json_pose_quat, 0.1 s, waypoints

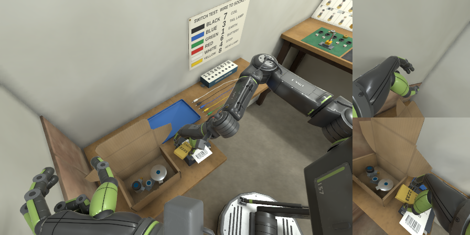R 511 -125 128, 14 27 -95, 91 -40 2, 40, tips 15 18 124, 24 72 125, 6 72 125, -10 42 56, -22 41 51. L 602 128 513, 70 -67 -26, -72 -66 -24, 46, tips 15 -16 124, 24 -77 125, 6 -77 125, -10 -40 66, -21 -39 60. Base. Camera 417 166 758, 21 -55 -81, -96 -27 -7
{"right": {"position": [0.511, -0.125, 0.128], "rotation": [0.077, -0.827, -0.541, -0.136], "gripper": 0.040, "thumb": [0.015, 0.018, 0.124], "index": [0.024, 0.072, 0.125], "middle": [0.006, 0.072, 0.125], "ring": [-0.010, 0.042, 0.056], "little": [-0.022, 0.041, 0.051]}, "left": {"position": [0.602, 0.128, 0.513], "rotation": [0.153, 0.694, -0.386, 0.589], "gripper": 0.046, "thumb": [0.015, -0.016, 0.124], "index": [0.024, -0.077, 0.125], "middle": [0.006, -0.077, 0.125], "ring": [-0.010, -0.040, 0.066], "little": [-0.021, -0.039, 0.060]}, "base": [0.000, 0.000, 0.000]}

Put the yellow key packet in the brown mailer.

{"right": {"position": [0.558, -0.070, 0.128], "rotation": [0.038, -0.817, -0.572, -0.068], "gripper": 0.026, "thumb": [0.015, 0.036, 0.120], "index": [0.023, 0.063, 0.123], "middle": [0.006, 0.063, 0.123], "ring": [-0.010, 0.041, 0.057], "little": [-0.021, 0.040, 0.052]}, "left": {"position": [0.603, 0.127, 0.512], "rotation": [0.154, 0.694, -0.386, 0.588], "index": [0.024, -0.076, 0.125], "little": [-0.021, -0.039, 0.059]}}
